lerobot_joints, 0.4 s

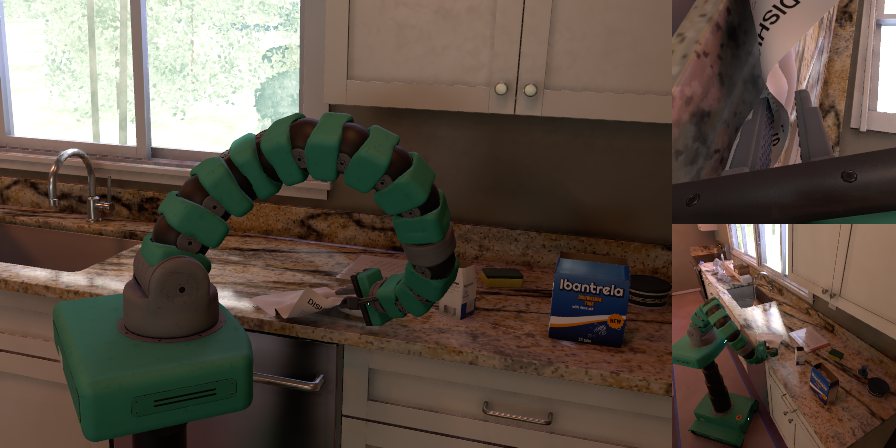R joints 1 18 25 26 20 23 -71, 436 124 60, -21 93 -32, -24 27 93, 19. Torso joints 419. Camera -260 -1191 619, 44 86 -26, 89 -45 3
{"j1.pos": 1.0, "j2.pos": 18.5, "j3.pos": 24.9, "j4.pos": 25.6, "j5.pos": 19.6, "j6.pos": 23.5, "j7.pos": -70.6, "grip.pos": 18, "t1.pos": 419.2}

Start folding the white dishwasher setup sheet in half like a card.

{"j1.pos": 1.0, "j2.pos": 18.5, "j3.pos": 24.9, "j4.pos": 25.7, "j5.pos": 19.6, "j6.pos": 23.4, "j7.pos": -70.6, "grip.pos": 32, "t1.pos": 419.2}
